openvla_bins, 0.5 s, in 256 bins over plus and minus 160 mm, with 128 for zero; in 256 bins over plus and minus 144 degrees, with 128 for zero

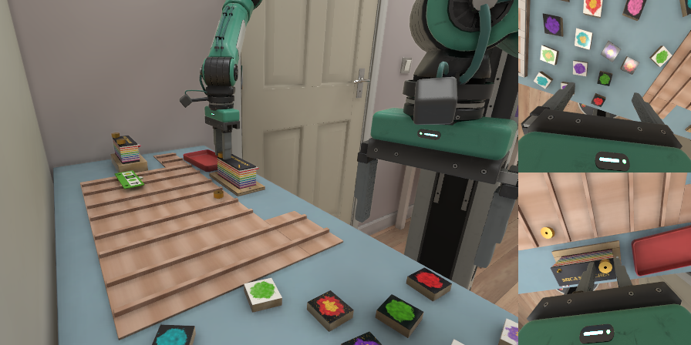R -99 -54 820, -1 94 35, -56 -29 77, 35. L 169 60 323, 0 94 35, -71 -24 66, 110. Base. Camera 304, 0 -94 -34

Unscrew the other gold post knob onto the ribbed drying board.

127 128 128 127 180 147 81 128 128 128 128 128 128 255 128 128 128
